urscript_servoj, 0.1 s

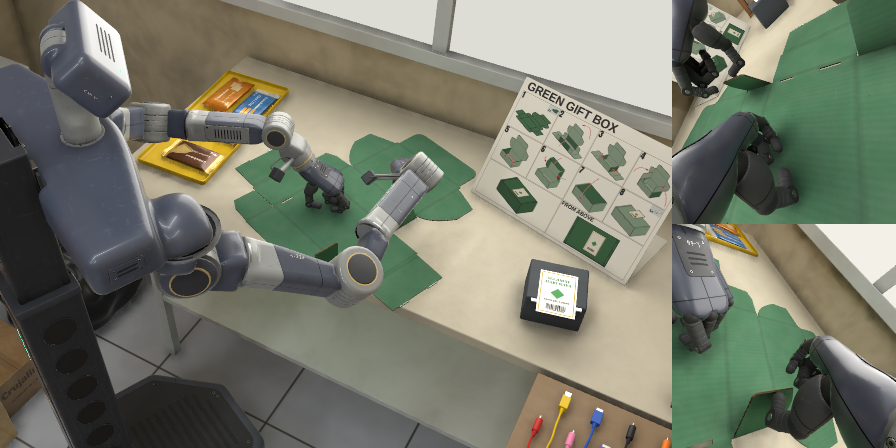R joints 19 69 -66 45 89 -56 -46, 670 -62 64, 8 12 -99, 52 84 14, 16, tips 20 26 106, 17 71 107, 6 43 74, -10 40 66, -22 39 59. L joints 33 56 -81 79 61 -54 -11, 546 46 -6, 1 -1 -100, -62 78 -1, 11, tips 16 -28 102, 18 -65 103, 6 -43 73, -10 -41 65, -21 -40 58. Torso joints 512. Base. Camera -228 -1014 1263, 43 56 -71, 81 -59 2
servoj([0.3317, 1.2013, -1.1530, 0.7932, 1.5586, -0.9799, -0.8061]) # right
rq_move(212) # right
set_thumb([0.020, 0.026, 0.106]) # right
set_index([0.017, 0.071, 0.107]) # right
set_middle([0.006, 0.043, 0.074]) # right
set_ring([-0.010, 0.040, 0.066]) # right
set_little([-0.022, 0.039, 0.059]) # right
servoj([0.5758, 0.9744, -1.4094, 1.3779, 1.0696, -0.9426, -0.1926]) # left
rq_move(225) # left
set_thumb([0.016, -0.028, 0.102]) # left
set_index([0.018, -0.065, 0.103]) # left
set_middle([0.006, -0.043, 0.073]) # left
set_ring([-0.010, -0.041, 0.065]) # left
set_little([-0.021, -0.040, 0.058]) # left
set_torso([0.512])
set_base([0.000, 0.000, 0.0000])

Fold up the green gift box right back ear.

servoj([0.3396, 1.1089, -1.1048, 0.8111, 1.5870, -0.8890, -0.9021]) # right
rq_move(199) # right
set_thumb([0.017, 0.021, 0.108]) # right
set_index([0.016, 0.071, 0.107]) # right
set_little([-0.022, 0.039, 0.060]) # right
servoj([0.5752, 0.9561, -1.4218, 1.3531, 1.0672, -0.9299, -0.2085]) # left
rq_move(205) # left
set_thumb([0.017, -0.023, 0.106]) # left
set_index([0.017, -0.070, 0.107]) # left
set_torso([0.511])
set_base([0.000, 0.000, -0.0003])
